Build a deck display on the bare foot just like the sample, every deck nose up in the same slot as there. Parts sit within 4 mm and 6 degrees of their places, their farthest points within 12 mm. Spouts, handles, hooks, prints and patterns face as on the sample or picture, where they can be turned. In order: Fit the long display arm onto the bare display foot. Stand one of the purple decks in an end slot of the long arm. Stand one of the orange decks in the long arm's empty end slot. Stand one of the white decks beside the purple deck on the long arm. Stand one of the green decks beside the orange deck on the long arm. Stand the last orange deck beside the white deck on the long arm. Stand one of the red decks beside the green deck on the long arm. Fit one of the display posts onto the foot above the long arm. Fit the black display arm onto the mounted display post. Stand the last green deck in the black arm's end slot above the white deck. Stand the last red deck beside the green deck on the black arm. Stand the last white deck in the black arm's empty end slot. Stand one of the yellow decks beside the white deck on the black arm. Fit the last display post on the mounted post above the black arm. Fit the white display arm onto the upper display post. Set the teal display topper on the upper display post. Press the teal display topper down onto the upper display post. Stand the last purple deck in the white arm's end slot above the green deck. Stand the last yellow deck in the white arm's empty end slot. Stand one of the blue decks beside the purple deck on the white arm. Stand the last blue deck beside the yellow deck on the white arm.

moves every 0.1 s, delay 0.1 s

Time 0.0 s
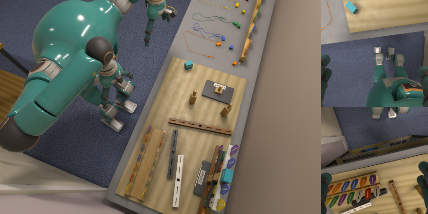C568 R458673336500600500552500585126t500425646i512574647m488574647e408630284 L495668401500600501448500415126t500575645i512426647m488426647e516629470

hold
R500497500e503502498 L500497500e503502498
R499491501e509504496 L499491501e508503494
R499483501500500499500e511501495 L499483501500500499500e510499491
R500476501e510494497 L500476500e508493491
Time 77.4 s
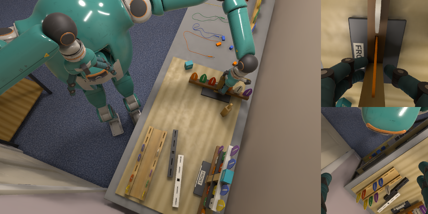C568 R442651333500600500582500558126t500425646i512574647m488574647e382606292 L573730370483598510465504406030t500525645i512480646m488476646e557639426

L503480498499500499500
L501481499498499497500i500498500
L495486503496499492500
L490493505493500488500
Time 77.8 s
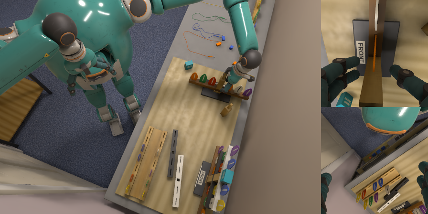C568 R442651333500600500582500558126t500425646i512574647m488574647e382606292 L574722369486599509466503406045t500532645i512470646m488470646e556635428

L491500505494500490500
L494506503496499494500
L498512502
L500514501500500500500
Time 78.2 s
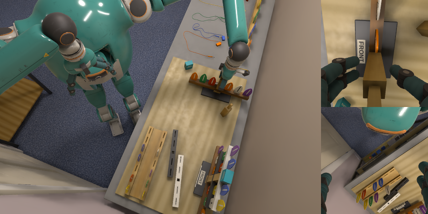C568 R442651333500600500582500558126t500425646i512574647m488574647e382606292 L570721370500600500467500406045t500532645i512470646m488469646e552628434

L500513501
L500512502501500501500
L499515503
L499517503
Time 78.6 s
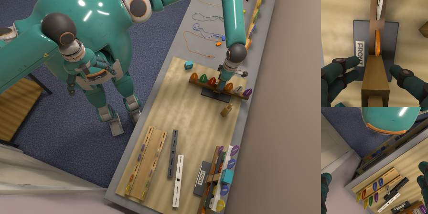C568 R442651333500600500582500558126t500425646i512574647m488574647e382606292 L571724370500600500467500406045t500532645i512470646m488469646e553629434

hold
hold
hold
hold
Lt500504500i500495500m500496500
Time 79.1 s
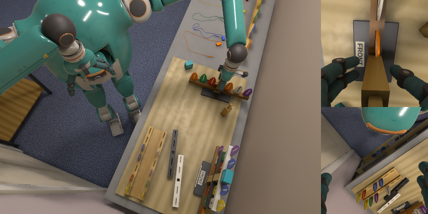C568 R442651333500600501582500558126t500425646i512574647m488574647e382606292 L571724370500600500467500406045t500532645i512470646m488469646e553630434

L499515503
L499511502
L499507501501500500500
L500503500500500500500
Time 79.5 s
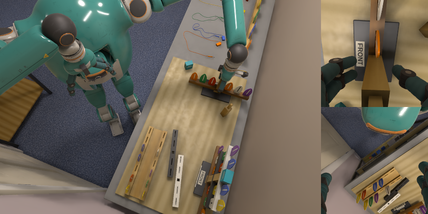C568 R442651333500600501582500558126t500425646i512574647m488574647e382606292 L571724370500600500467500406052t500535645i512466646m488466646e553630434

L500497500
L500485500
L500471500500500499500
L499456500
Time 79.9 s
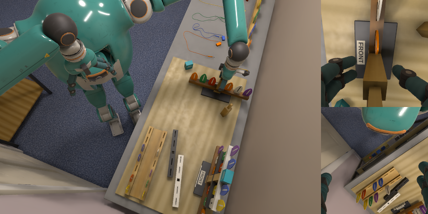C568 R442651333500600500582500558126t500425646i512574647m488574647e382606292 L571719370500600500467500406053t500535645i512465646m488466646e552628434

L499447500
L498448498500499502500
L495457494501496503500
L487475482502488504500
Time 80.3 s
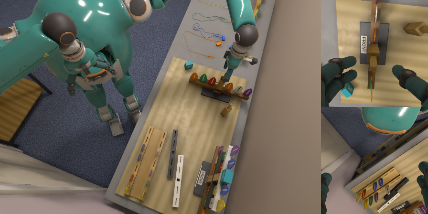C568 R442651333500600500582500557126t500425646i512574647m488574647e382606292 L570697369499600500468499405053t500535645i512465646m488466646e549621439

L478493470502480505500
L472505462501475506500
L469510457500472506500
L467514456500471505500e512522466
